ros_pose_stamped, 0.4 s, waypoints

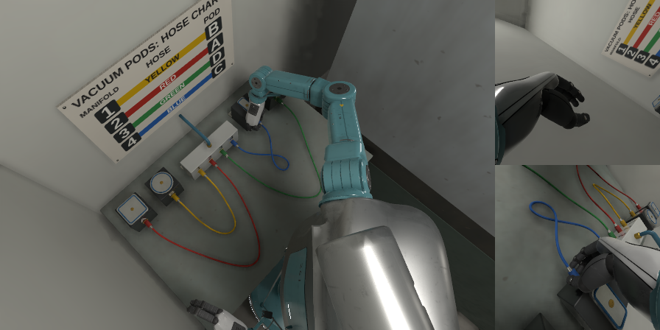R 227 -613 52, -16 -25 -95, 45 84 -30, 15, tips 16 32 124, 25 62 125, 5 62 125. L 374 55 270, 89 -25 -39, -31 32 -89, 25, tips 15 -26 124, 24 -67 126, 6 -67 125. Base. Camera 251 -6 1181, 1 -35 -94, -100 -4 1
right_pose: {position: {x: 0.2274, y: -0.6126, z: 0.0517}, orientation: {x: -0.241, y: -0.958, z: 0.145, w: 0.048}}
right_gripper: {position: 0.0149}
right_thumb: {thumb_x: 0.0159, thumb_y: 0.0322, thumb_z: 0.1238}
right_index: {index_x: 0.0249, index_y: 0.0622, index_z: 0.1249}
right_middle: {middle_x: 0.0055, middle_y: 0.0620, middle_z: 0.1247}
left_pose: {position: {x: 0.3736, y: 0.0546, z: 0.2700}, orientation: {x: -0.424, y: 0.719, z: -0.397, w: 0.382}}
left_gripper: {position: 0.0255}
left_thumb: {thumb_x: 0.0152, thumb_y: -0.0264, thumb_z: 0.1244}
left_index: {index_x: 0.0240, index_y: -0.0668, index_z: 0.1257}
left_middle: {middle_x: 0.0062, middle_y: -0.0670, middle_z: 0.1252}
base: {forward: 0.0000, left: 0.0000, turn_left: 0.000}

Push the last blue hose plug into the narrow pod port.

right_pose: {position: {x: 0.2256, y: -0.6099, z: 0.0679}, orientation: {x: -0.241, y: -0.958, z: 0.144, w: 0.048}}
right_gripper: {position: 0.0256}
right_thumb: {thumb_x: 0.0154, thumb_y: 0.0271, thumb_z: 0.1241}
right_index: {index_x: 0.0244, index_y: 0.0674, index_z: 0.1250}
right_middle: {middle_x: 0.0064, middle_y: 0.0668, middle_z: 0.1250}
left_pose: {position: {x: 0.3735, y: 0.0544, z: 0.2704}, orientation: {x: -0.424, y: 0.719, z: -0.397, w: 0.382}}
left_thumb: {thumb_x: 0.0152, thumb_y: -0.0263, thumb_z: 0.1248}
left_index: {index_x: 0.0239, index_y: -0.0677, index_z: 0.1254}
left_middle: {middle_x: 0.0064, middle_y: -0.0671, middle_z: 0.1251}
base: {forward: 0.0000, left: 0.0001, turn_left: 0.000}
